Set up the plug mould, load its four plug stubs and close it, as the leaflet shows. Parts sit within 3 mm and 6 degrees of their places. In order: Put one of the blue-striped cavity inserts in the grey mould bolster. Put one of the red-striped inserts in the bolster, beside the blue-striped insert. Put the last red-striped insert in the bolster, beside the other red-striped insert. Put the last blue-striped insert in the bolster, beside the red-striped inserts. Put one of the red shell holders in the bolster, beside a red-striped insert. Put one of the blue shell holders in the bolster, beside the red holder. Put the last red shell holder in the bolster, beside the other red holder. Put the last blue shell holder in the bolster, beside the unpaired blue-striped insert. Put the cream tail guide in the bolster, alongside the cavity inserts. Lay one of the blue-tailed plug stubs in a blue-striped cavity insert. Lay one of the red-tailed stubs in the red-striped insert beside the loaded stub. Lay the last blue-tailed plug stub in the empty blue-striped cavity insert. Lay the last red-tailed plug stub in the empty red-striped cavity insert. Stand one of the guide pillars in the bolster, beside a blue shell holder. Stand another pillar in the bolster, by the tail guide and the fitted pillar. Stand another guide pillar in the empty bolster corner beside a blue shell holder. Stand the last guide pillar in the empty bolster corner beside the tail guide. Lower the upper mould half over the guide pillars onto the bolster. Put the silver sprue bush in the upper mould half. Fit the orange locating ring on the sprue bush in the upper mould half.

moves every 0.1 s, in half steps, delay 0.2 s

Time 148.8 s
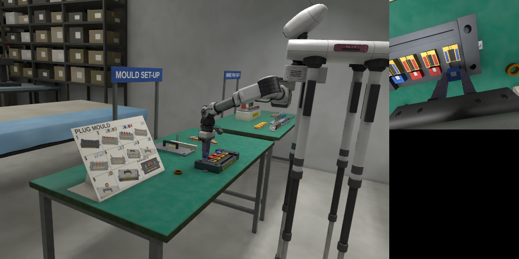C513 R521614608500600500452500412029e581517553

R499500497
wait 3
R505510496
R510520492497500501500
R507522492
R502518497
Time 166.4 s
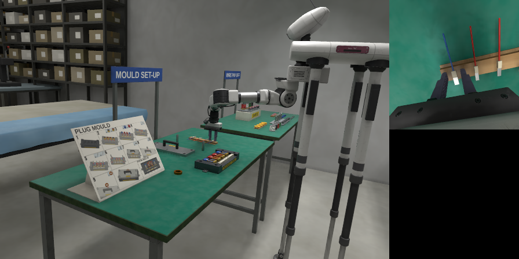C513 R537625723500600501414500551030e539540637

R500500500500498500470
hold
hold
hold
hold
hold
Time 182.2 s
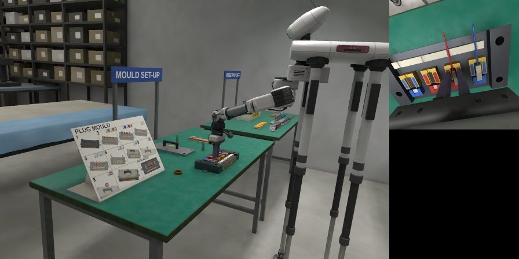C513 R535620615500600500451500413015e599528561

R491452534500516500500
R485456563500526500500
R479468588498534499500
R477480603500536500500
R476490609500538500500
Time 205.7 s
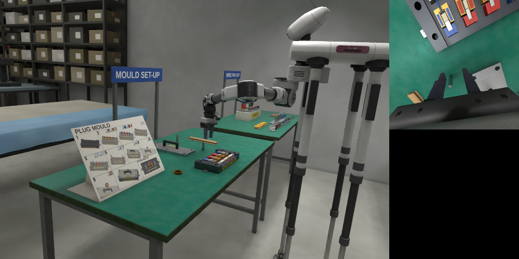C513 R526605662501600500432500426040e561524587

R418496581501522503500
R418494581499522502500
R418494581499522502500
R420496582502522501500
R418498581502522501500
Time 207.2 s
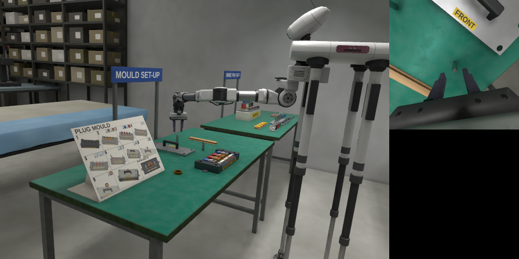C513 R476609712500600500406500466040e539537649

R498518499
R497534498500502500500
R498546499
R500550500
R500542500
R501530498
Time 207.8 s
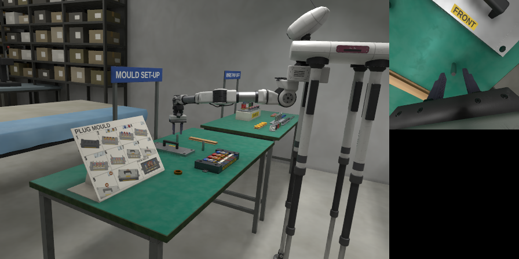C513 R475614711500600500406500467040e539541650

R500516500
hold
hold
R500498500500500500460
hold
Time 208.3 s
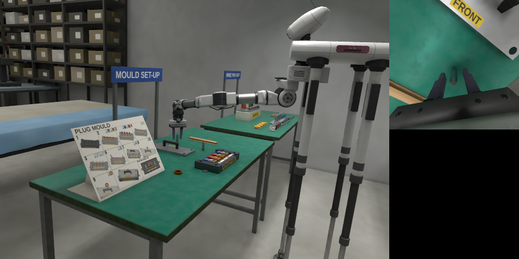C513 R475621711500600500406500467040e539544651

hold
hold
hold
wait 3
R500480500
R503456499
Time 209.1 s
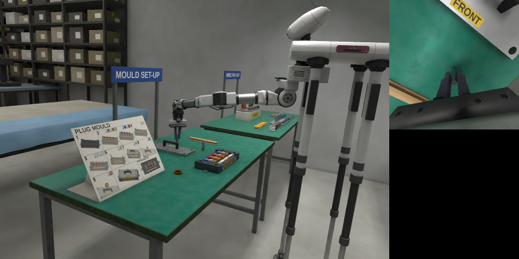C513 R475621711500600500406500467015e539544651

R515430502
R535420507500502500500
R563426515
R588444521500502500500
R606466527
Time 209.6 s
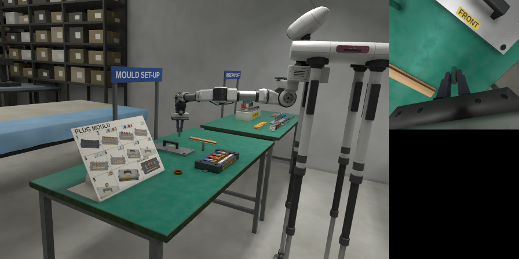C513 R480607713500600500405500468015e539537646

R612482528501502498500
R614494527
R614498527499502497500
R614500527498504499500
R613500529
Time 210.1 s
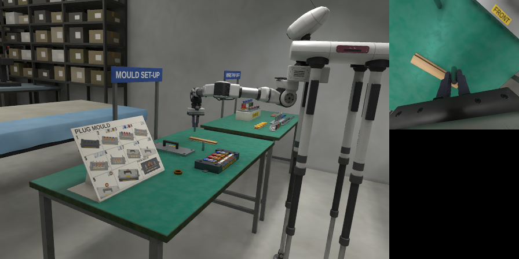C513 R508601719499600500405500469015e539529636

R613500529
R614500527501502498500e499498513
R613500526e498502522
R613500526500502500500e498502534
R612498528500502500500
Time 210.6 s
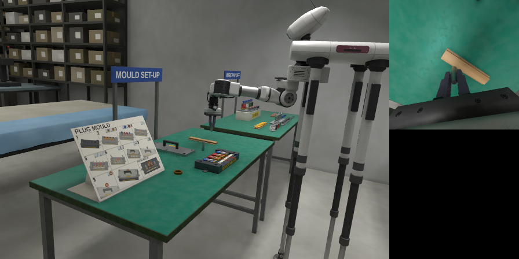C513 R537601727500600500404500472015e539526638

R612500528500504500500
R602498524
R590500522
R568500515
R548500510499502497500
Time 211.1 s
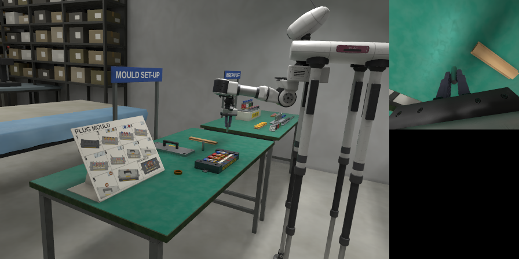C513 R565601734499600500404499474015e539526648

R523498505
R508498502
hold
hold
hold
B500502500
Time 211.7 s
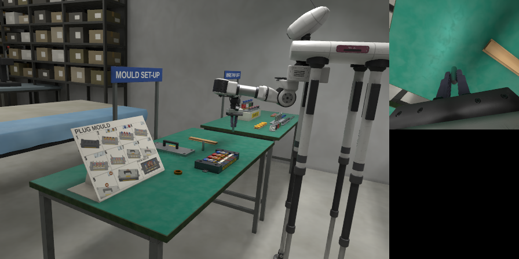C513 R573601736500600500403500474015e539526655

B501505499
B502508498
B503511497
B504514497
B504518496
B505521496
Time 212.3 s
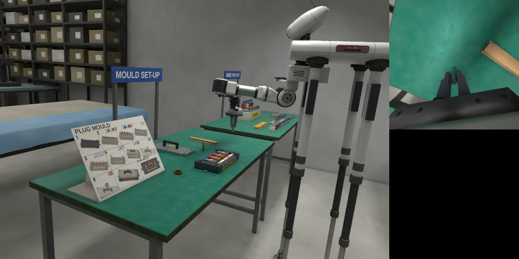C513 R572601734500600499403500475015e538526653

B505524495
B506526494
B507529494
B508532493
B508534493
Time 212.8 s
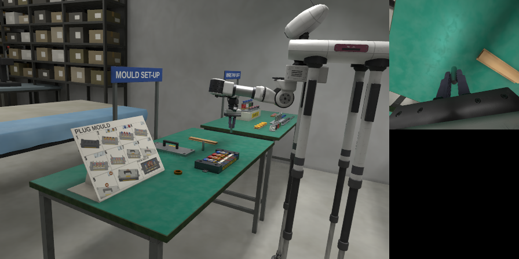C513 R568601726500600499403500476015e533526645

B509536492
B509538492
B510540491
B510542491
B510544491
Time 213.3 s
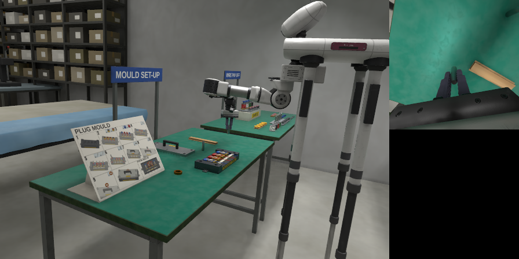C513 R562601713500600499402500479015e524526634

B510545490
B511546490
R500500500 B512546490
B512547490
B511547490
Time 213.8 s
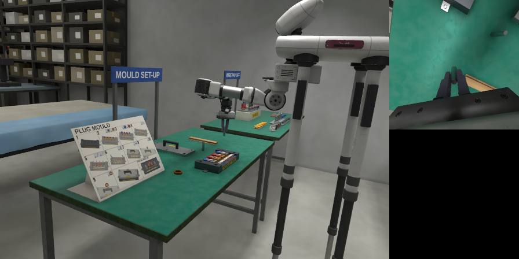C513 R554601699500600500402500482015e512526619

B511547490
B511547490
B511547489
B511546490
B511545490
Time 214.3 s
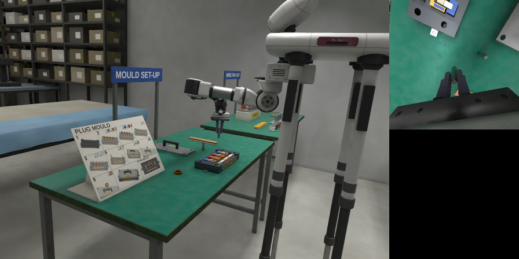C513 R542601681500600500401500486015e499526604

B511544491
B511543490
B510542491
B509540491
B509538492
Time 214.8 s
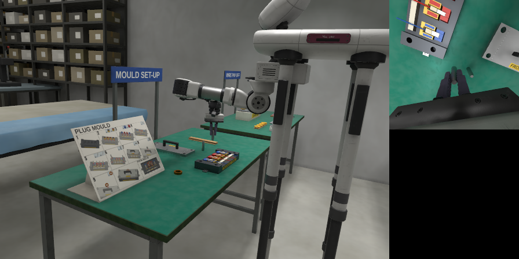C513 R531601665500600500401500490015e485526590

B509536492
B508533493
B507531493
B507528494
B506526495
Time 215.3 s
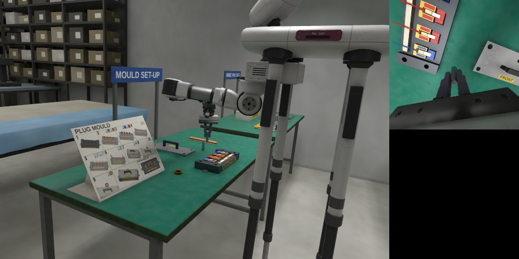C513 R522601653500600500400500493015e474526579

B505523495
B504520496
B504516496
B503513497
B503510498
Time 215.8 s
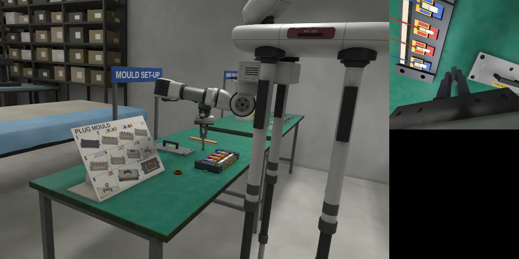C513 R516601644500600500400500495015e466526572

B502507499
hold
hold
hold
hold
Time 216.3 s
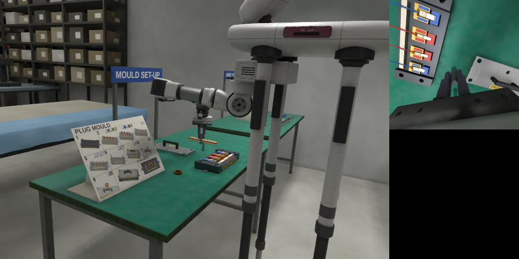C513 R513601641500600500400500495015e463526569

hold
R520500505
R542500512
R570500519500502500500
R586500524
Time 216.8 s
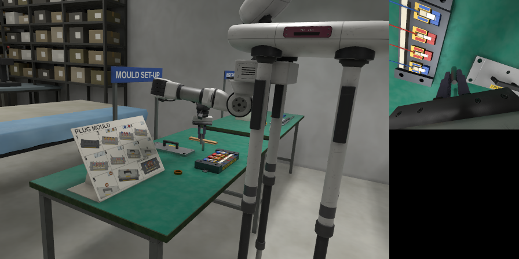C513 R515601642500600500400500495015e464526570

R600502528500502500500
R603506530500502500500
R598514527500502500500
R582522524500502500500
R550530514
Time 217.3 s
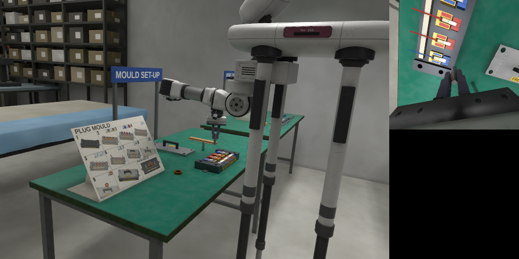C513 R534601647500600499400500496015e472527589

R520532505
R504520500
hold
R500500500
hold
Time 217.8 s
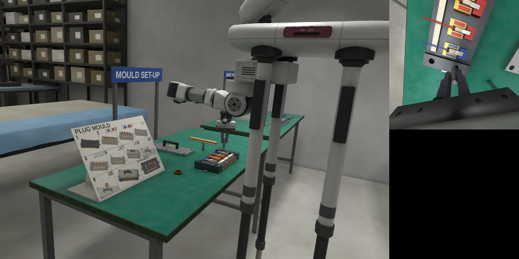C513 R549608652500600499400500497015e479531599

R497502501
R494508506
R492514509
R493514508503500499500
R498512503
R500510500
